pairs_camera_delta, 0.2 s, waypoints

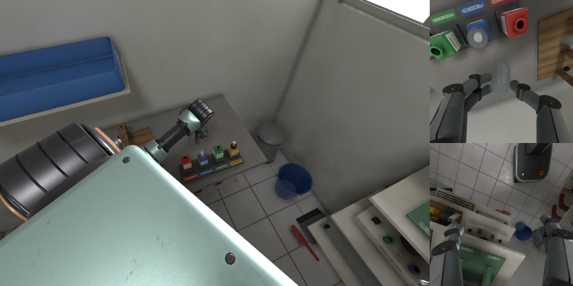R 517 358 368, 0 57 82, -77 -53 37, 126, tips 0 -75 146, 12 74 147, -12 74 147. L -98 -41 840, -21 28 94, -98 -6 -20, 29, tips 0 23 145, 12 -23 146, -12 -23 146. Base. Head 40 55. Camera 875, 0 -57 -82

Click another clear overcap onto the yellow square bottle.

R: position x=+0 y=+0 z=+0 rotation rx=+0.1 ry=-0.1 rz=+0.0 index index_x=+0 index_y=+0 index_z=+0 middle middle_x=+0 middle_y=+0 middle_z=+0 | L: position x=+63 y=-2 z=+2 rotation rx=+2.6 ry=+6.9 rz=+1.2 grip=-15 thumb thumb_x=+0 thumb_y=-18 thumb_z=-7 index index_x=+0 index_y=+15 index_z=-4 middle middle_x=+0 middle_y=+15 middle_z=-5 | base forward=+0 left=+0 turn_left=+0.0 | head pan=-0.1 tilt=+0.0
